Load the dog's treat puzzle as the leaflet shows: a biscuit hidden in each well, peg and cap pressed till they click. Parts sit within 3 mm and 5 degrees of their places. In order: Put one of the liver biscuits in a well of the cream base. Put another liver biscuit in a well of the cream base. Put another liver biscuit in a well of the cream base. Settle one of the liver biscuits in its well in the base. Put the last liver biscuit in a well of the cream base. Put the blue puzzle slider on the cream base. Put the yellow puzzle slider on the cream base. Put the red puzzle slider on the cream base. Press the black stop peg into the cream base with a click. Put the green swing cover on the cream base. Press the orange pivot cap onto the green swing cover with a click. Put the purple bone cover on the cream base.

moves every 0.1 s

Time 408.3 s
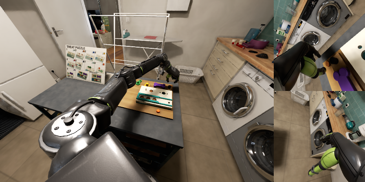C542 R619540241500600500570500571096t515488623i521606624m504606625r487607622l472604602e583502150 L569608400510596525404503529022t515479624i515428626m507457574r490460566l479461559e488565347 E545542

L504516505
L500509502
hold
hold
hold
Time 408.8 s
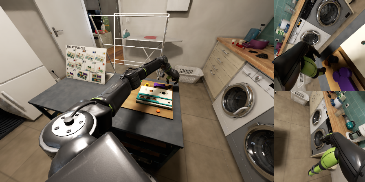C542 R619540241500600501570500571096t515488623i521606624m504606625r487607622l472604602e583502150 L571612402511596526404503528022t515479624i515428626m507457574r490460566l479461559e492567345 E545542

hold
hold
L498500500
hold
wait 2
L499507499t500498500i500503500
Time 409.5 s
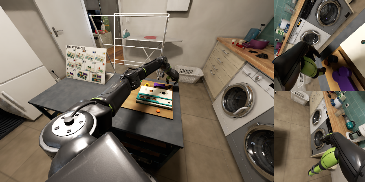C542 R619540241500600501570500571096t515488623i521606624m504606625r487607622l472604602e583502150 L570613402511596526404503528022t515479624i515428626m507457574r490460566l479461559e492567346 E545542

L500515500t501493499i501507499m500500499r500500499l500500499
L500517500t500498500i500501500m499500500r500500501l501500500
L500513499500500499500
L499507499m500500501r500500501l500500501
hold
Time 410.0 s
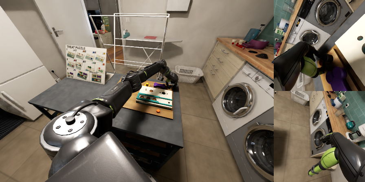C542 R619540241500600501570500571096t515488623i521606624m504606625r487607622l472604602e583502150 L571619402511596526404504528018t514476624i515429626m506457574r490460566l479461560e494570345 E545542

Lt501502501
Lt501496501i500506500
Lt501496500
Lt501494500i500506500
Lt500493500i500506500
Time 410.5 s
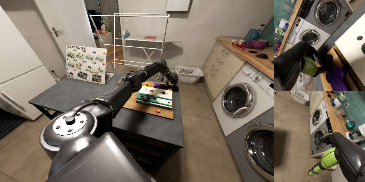C542 R619540241500600501570500571096t515488623i521606624m504606625r487607622l472604602e584502150 L571619402511596526404503528013t514474625i515435626m506457574r490460566l478461560e494570345 E545542

Lt501494500i501506500
Lt501494500i501506500
Lt502492499i501507499
Lt502493498i500505498r500500499
Lt502489497i501508497m500500498r500499498l501500498
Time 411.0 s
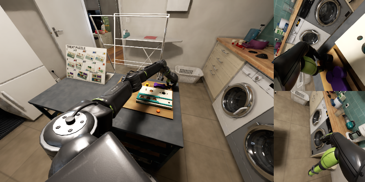C542 R619540241500600501570500571096t515488623i521606624m504606625r487607622l472604602e584502150 L571619402511596526404503528008t514471625i516440626m506457574r490460566l478461560e494570345 E545542

Lt503485496i502511496m500500497r500500497l501500497
Lr500500497
Lm500500497r500500497l501500497
Lt503486496m500500497r500500497
Lm500500497r500500497l501500498
Lm500500497r500500497l500500498
hold
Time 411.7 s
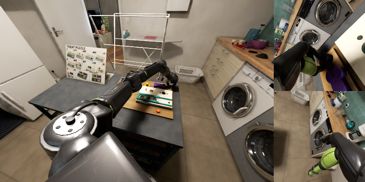C542 R619540241500600501570500571096t515488623i521606624m504606625r487607622l472604602e584502150 L571619402511596526404503528007t513470625i516441625m507456568r490460560l479461554e494570345 E545542

Li501511496m500500497r500499497l500500498
Lt503490497i501508497
Lt501496499i500503499m500500501r500500501l501500500
Lt500501500i500499500l500500501
Lt500503500i500497500
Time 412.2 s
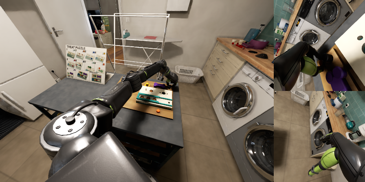C542 R619540241500600501570500571096t515488623i521606624m504606625r487607622l472604602e584502150 L571619402511596526404503528008t513471624i516440625m507456567r491460559l479461554e494570345 E545542

Lt500505500i500495500
Lt502508500i500490500m500500502r500500502l500500502
Lt502508500i499492500l500500504
Lt503508500i499496500m500500502
Lt503507501m500500504r500500502l500500503
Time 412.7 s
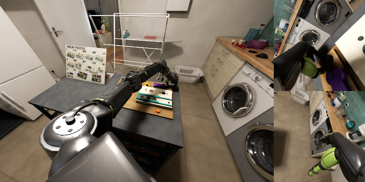C542 R619540241500600501570500571096t515488623i521606624m504606625r487607622l472604602e583502150 L571619402511596526404504528018t513476623i515430625m507456570r491460562l478461558e494570344 E545542

Lt504506501m500501503
Lm500500502r500500502l501500502
Lm500500502r500500502
Lt504504501
L497502500499499500500t503503501r499500502
L498500501497496501500t502496500i501505499m500499499r499500500l500500499
L498499501495492501500t502492499i501509498m500500497r500500498l500500497
L499497500494491501500t501499500i500499500m499500500r500500501l500501500
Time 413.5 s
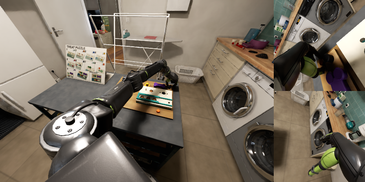C542 R619540241500600501570500571096t515488623i521606624m504606625r487607622l472604602e583502150 L571619402509597523403504523015t515475624i516435625m507456573r490460564l479461559e495569344 E545542

L499496500494491501500i499497501l500500501
L500498500t500503501i499494501r500500502
L499502500499498500500
hold
hold
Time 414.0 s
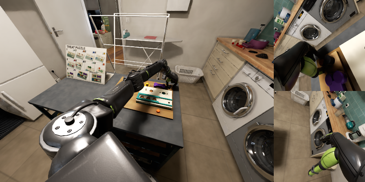C542 R619540241500600501570500571096t515488623i521606624m504606625r487607622l472604602e583502150 L571619402506598518401504514017t515476624i515431625m506457574r490460566l479461560e496568344 E545542

Lt500494500i500504500
hold
Li500504500
Lt501494500i500504500
Li500504500
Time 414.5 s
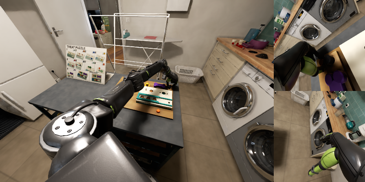C542 R619540241500600501570500571096t515488623i521606624m504606625r487607622l472604602e584502150 L571619403506598518401503514011t514472625i516435625m506457574r490460566l479461560e497568344 E545542

Lt501495500i500505500
L500502499t501494499i500505500
Lt501495500i500501500
Lt501493498i500504498l500500499
Lt502489497i501508497m500500498r500499498l500500498
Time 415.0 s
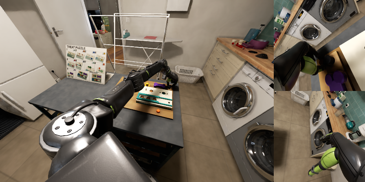C542 R619540241500600501570500571096t515488623i521606624m504606625r487607622l472604602e584502150 L571619403506598519401503514007t514469625i515438625m506457574r490460566l478461559e497568344 E545542

Lt502486495i501511496m501500497r500500497l501500497
Lt502487496
L499501499m500500497r500500497l501499497
L499499499m500500497r500500497
L499498500m500500497l500500498
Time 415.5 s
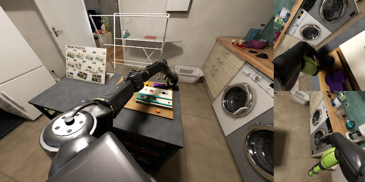C542 R619540241500600501570500571096t515488623i521606624m504606625r487607622l472604602e583502150 L571619402506598518401503514006t514468624i515439625m507456569r490460561l479460555e496568344 E545542

L499496500m500500497r500500497l500500498
L499495500
Lm500500497r500499497l500499498
hold
Lm500500497l500499498
Lr499499498
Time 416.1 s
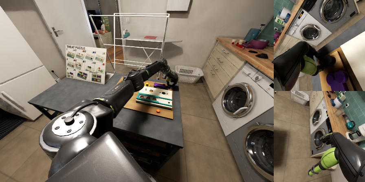C542 R619540241500600501570500571096t515488623i521606624m504606625r487607622l472604602e583502150 L571618403506598518401504514006t514468624i515439625m507456565r490459558l479459553e496568344 E545542

L499496499
L498484498m500499499l500499499
L496471497i502511497r500498499e485489507
L491470490501499500500e470491513
L486476483500498500500
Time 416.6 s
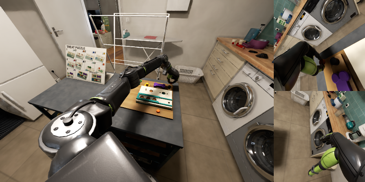C542 R619540241500600501570500571096t515488623i521606624m504606625r487607622l472604602e583502150 L570610402506598519401503514006t514468624i515438625m507456563r490458556l478458551e488565347 E545542

L482481479500497500500
L478487472500497500500
L473494464499497500500
L469500459499496500500
L468502458500496500500e449498498
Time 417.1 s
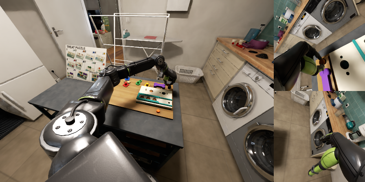C542 R619540241500600501570500571096t515488623i521606624m504606625r487607622l472604602e583502150 L558605386504598519400503508006t514468624i516438625m507455563r490457556l478458551e462566350 E545542

L475508466499497500500
L486514480499498500500
L494514491
hold
hold
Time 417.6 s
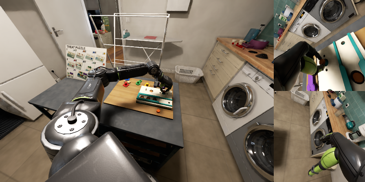C542 R619540241500600500570500571096t515488623i521606624m504606625r487607622l472604602e584502150 L549610374503598519400503503006t514468624i516438625m507455563r490457556l478458551e451566349 E545542

hold
L500499499
hold
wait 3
L500505500
L501510500t502491498i501508498
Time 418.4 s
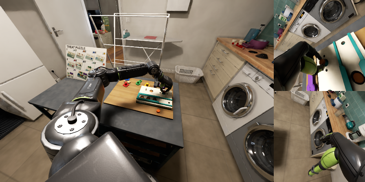C542 R619540241500600500570500571096t515488623i521606624m504606625r487607622l472604602e584502150 L549611374503598519400503503006t514468624i516438625m507455563r490457556l478458551e452567349 E545542

L500508500t500497499i500503499
L500502500500499500500t500501500i500499500
Lt500503500i500497500
Lt500505500i500495500
Lt501508500i500492500m500500502r500502504l500502504
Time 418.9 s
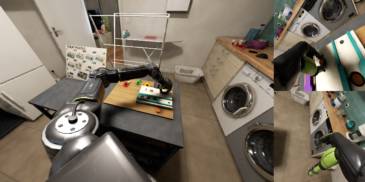C542 R619540241500600500570500571096t515488623i521606624m504606625r487607622l472604602e584502150 L550614374503598519400502503010t514470624i516436625m507455563r490457556l478458551e452568349 E545542

L499497500i499494500m500502507r500501504l500501503
L498486500t500504500m500501509r500502507l501502506
L495475503500499500500t500503500i500498500r500500504l501500503
L482476513499495500500m500500502r500500504l500500503
L468484523497490499500i500499500m499500502r500500502l500500502
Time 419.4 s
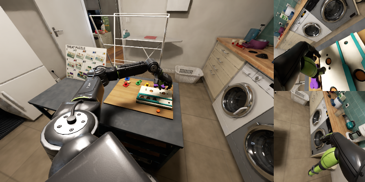C542 R619540241500600501570500571096t515488623i521606624m504606625r487607622l472604602e583502150 L546606377502598518400502499021t515478624i515428625m507457572r490459563l478460557e450565349 E545542

L460492530497487499500m499500502r500500502
L458497532497487499500
L457499532497487499500r500500502l500500501e477493494
L458499532496487499500r500501501e478492493
L458498532497487499500r500501501
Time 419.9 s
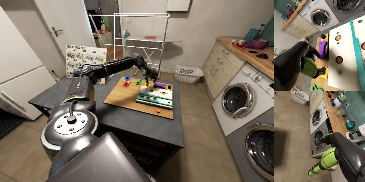C542 R619539241500600501570500571096t515488623i521606624m504606625r487607622l472604602e584502150 L527604392501599513403504478022t515479624i515428625m506457574r490459565l478460559e437562345 E545542

L458498532497487500500l501501501
L458499531497487500500
L458500531497487500500
L458500532497487499500
L459499531497487499500
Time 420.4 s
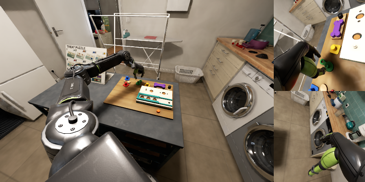C542 R619540241500600501570500571096t515488623i521606624m504606625r487607622l472604602e584502150 L501604411500600506412503452022t515479624i515428625m506457574r490460566l479461560e430560343 E545542

L459499531497487500500
L459499531497487500500
L461502530497487500500
L464505527498488500500
L476511518499492500500
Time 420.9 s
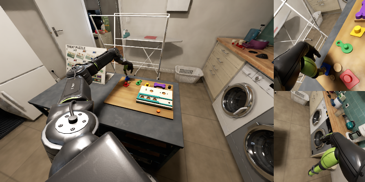C542 R619539241500600501570500571096t515488623i521606624m504606625r487607622l472604602e584502150 L480605427500600500426500433022t515479624i515428625m506457574r490460566l479461560e433561344 E545542

L489514508
L498510501500499500500
hold
L501498499
hold
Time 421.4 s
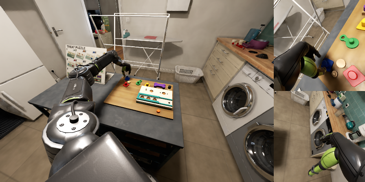C542 R619539241500600500570500571096t515488623i521606624m504606625r487607622l472604602e584502150 L477610429501600499428500430022t515479624i515428625m506457574r490460566l479461560e434562344 E545542

hold
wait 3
L501498498
hold
hold
hold
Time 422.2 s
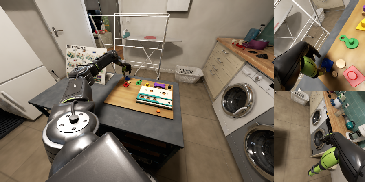C542 R619540241500600500570500571096t515488623i521606624m504606625r487607622l472604602e584502150 L477610429501600500428500430022t515479624i515428625m506457574r490460566l479461560e434562344 E545542

L499506499e499498500
L499513500500500501500t500499500i500501500
L499514500t501494499i501506499r500500499l500500499
L500511499t500495500i500505500r500500501l500499500
L500507499t500496500r500500501l500499500
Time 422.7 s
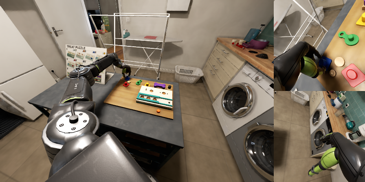C542 R619539241500600500570500571096t515488623i521606624m504606625r487607622l472604602e584502150 L477615429500600499428499430016t515475624i516431625m506457574r490460566l479461559e434563344 E545542

L501502499t499497500i499503500r500500501l500500501
L501500499t500497500i500505500
Lt500496500i500505500
Li500504500
Lt500496500i500505500
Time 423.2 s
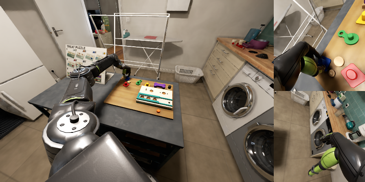C542 R619539241500600500570500571096t515488623i521606624m504606625r487607622l472604602e584502150 L477616429500600499428499430010t515471624i515436626m506457574r490460567l479461560e435563344 E545542

Lt500498499i500504499r500500499l500500499
L500496499t501491498i502510497m500500498r500500497l500500498
L500484499t502484495i503516494m501500497l501500497
L502471497t502482494i503516494r500500497
L510462488t502481494i502517494m500500497r500500497l501499497
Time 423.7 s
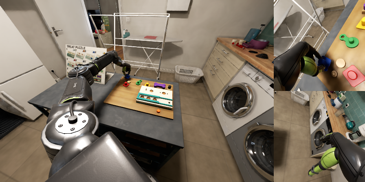C542 R619539241500600500570500571096t515488623i521606624m504606625r487607622l472604602e584502150 L478609428500600499428499430007t515469624i516438625m507457571r490460563l479461557e434562344 E545542

L519462478501501500500m500500497r500500497
L527474468501502500500t502481494i502518493m500500497r500500497l500500498
L533489462500502500500m500500497r500500497l500500498
L536497459499502500500m500500497l500500498
L537499459499502500500m500500497r500499497l500499498
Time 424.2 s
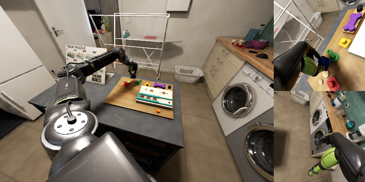C542 R619539241500600500570500571096t515488623i521606624m504606625r487607622l472604602e584502150 L492600413499600500427500432007t515469624i515439625m507456567r490460559l479460554e426558340 E545542

L537499459500503500500
L537499459m500499497l500499498
L537498458500502500500r500499498
L537498458499503500500e508499505
L537499459
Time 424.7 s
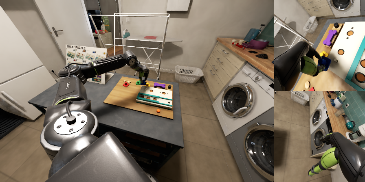C542 R619539241500600500570500571096t515488623i521606624m504606625r487607622l472604602e584502150 L512600390499600500424499435007t515469624i515439625m507455563r490459556l478459551e427558341 E545542

L537499459500502500500r499498499l500499499
L537499458500502500500
L536499458499502500500
L536499459499503500500
L536500459
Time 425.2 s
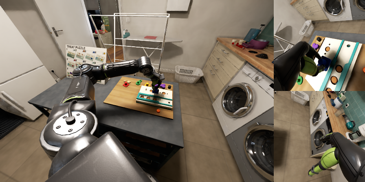C542 R619539241500600500570500571096t515488623i521606624m504606625r487607622l472604602e584502150 L533601366498600500421499439007t515469624i515439625m507455563r490457555l478458551e438561346 E545542

L535503461500502500500e531505509
L531507464500502500500e529503508
L520513476e521507504
L509517489e509509501
L502510496
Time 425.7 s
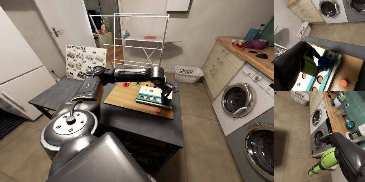C542 R619540241500600501570500571096t515488623i521606624m504606625r487607622l472604602e583502150 L545606354498600500420498440007t515469624i515439625m507455563r490457555l478458551e450565349 E545542

L499504499
L499500500
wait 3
L499499500
L498499500
hold
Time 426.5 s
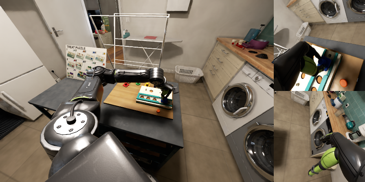C542 R619540241500600501570500571096t515488623i521606624m504606625r487607622l472604602e584502150 L545608354498600500420499440007t515469624i515439625m507455563r490457555l478458551e450565349 E545542

L499499500
hold
hold
L499503500500500499500
L499506501499500499500
L499507501
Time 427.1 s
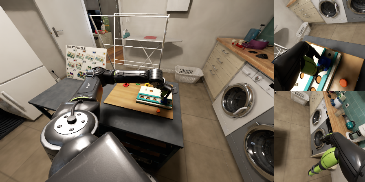C542 R619540241500600501570500571096t515488623i521606624m504606625r487607622l472604602e584502150 L544609354499600499420499440007t515469624i515439625m507455563r490457555l478458551e449566349 E545542

L499506500
L499504500
hold
hold
L500499499
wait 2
L491499502
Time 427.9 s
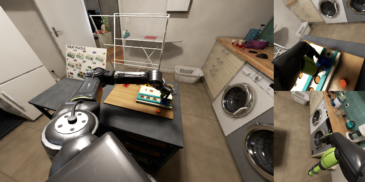C542 R619540241500600501570500571096t515488623i521606624m504606625r487607622l472604602e584502150 L544611354499600499420499440007t515469624i515439625m507455563r490457555l478458551e449566349 E545542

L481499505
L472499507
L466499509
L464499510
L463499510
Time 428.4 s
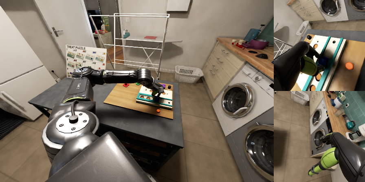C542 R619540241500600501570500571096t515488623i521606624m504606625r487607622l472604602e584502150 L532611358499600499420499440007t515469624i515439625m507455563r490457555l478458551e434563344 E545542

L463499510
L464499510
L467499509
L472499508
L480500506
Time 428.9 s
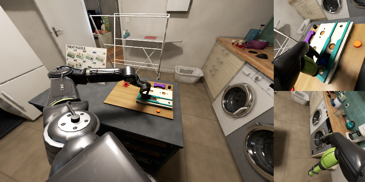C542 R619540241500600501570500571096t515488623i521606624m504606625r487607622l472604602e584502150 L513611363500600499420499440007t515469624i515439625m507455563r490457555l478458551e418557335 E545542

L487500503
L494499501
hold
hold
hold
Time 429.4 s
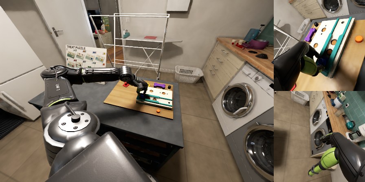C542 R619540241500600501570500571096t515488623i521606624m504606625r487607622l472604602e584502150 L508611364500600498420499440007t515469624i515438625m507455563r490457555l478458551e415556333 E545542

L500500500t500486496i502514496
Lt500495499i501505499
Lt500501500i500499500
L499498500t500503500i500497500
L500487500t500505500i500495500
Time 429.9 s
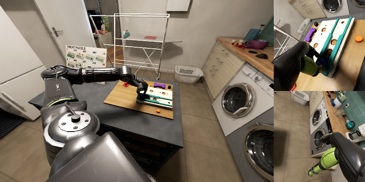C542 R619540241500600501570499571096t515488623i521606624m504606625r487607622l472604602e584502150 L508611364500600498420499440009t515470624i515436625m507455563r490457555l478458551e415556333 E545542

L501475504t500501500i500499500m500500502r500501502l500501501
L506475518500501500500t500506500i500494500m500501505
L512482534500502500500t500505500i500495500m500501507r500502506l501502505
L516491544500503500500t500505500i500495500r500501504l501501503
L517496549500503500500m500500506l501502506
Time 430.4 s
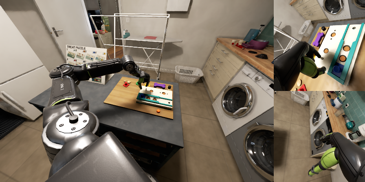C542 R619540241500600501570499571096t515488623i521606624m504606625r487607622l472604602e584502150 L513601377500600498418499442020t515477624i515429625m507457569r490459560l478460554e422558338 E545542

L517499550501503500500i500499500r500502504e532507518
L516501548501503500500t500501500l500501504e532503516
L514507542501502500500m499500502e531507513
L512515535501502500500r500500502e528509510
L507521521l501500501
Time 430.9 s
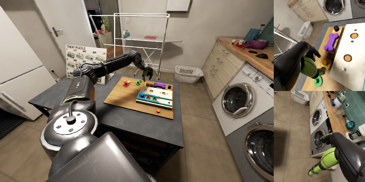C542 R619540241500600501570499571096t515488623i521606624m504606625r487607622l472604602e584502150 L520603399500600498416499446021t515479624i515428625m506457574r490461564l478461559e439562346 E545542

L502519509r500499501
L500511502r500499501
hold
L500499499
hold
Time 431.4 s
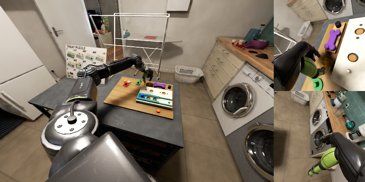C542 R619539241500600500570500571096t515488623i521606624m504606625r487607622l472604602e584502150 L521610404499600499415499447021t515479624i515428625m506457574r490460566l479461560e441563347 E545542

L500500499
L500506498501500500500
L500513498
L499514498t500495499i500506499m500500499r500500499l500500499
L499511499t500496500i500505500m501500500r500500501l500499500
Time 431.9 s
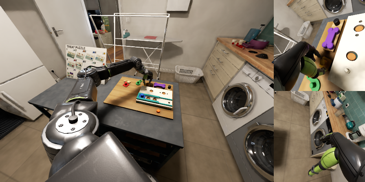C542 R619539241500600500570500571096t515488623i521606624m504606625r487607622l472604602e584502150 L521615404499600500415499447020t515478624i515429625m506457574r490460566l479461560e441565347 E545542

L500507499r500500501l500499500
L500503500t500498501i500503501m500500501r500500501l500500501
Lt500497500i500505500
L500499499t500496500i500506500
Lt500495500i500506500
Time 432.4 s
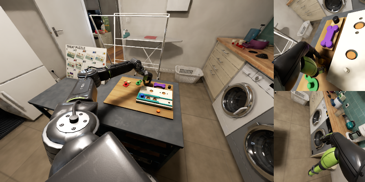C542 R619539241500600500570500571096t515488623i521606624m504606625r487607622l472604602e584502150 L521617404499600500415499447011t515473624i516436626m506457575r490460567l478461560e441566346 E545542

Li500506500
Li500505499r500500499l500500499
L500497499t501490497i502511496m500500498r500500497l501500498
L500485499t502482494i503518493m500500497l501500497
L501470497500499500500t502480493i503519492r500500497
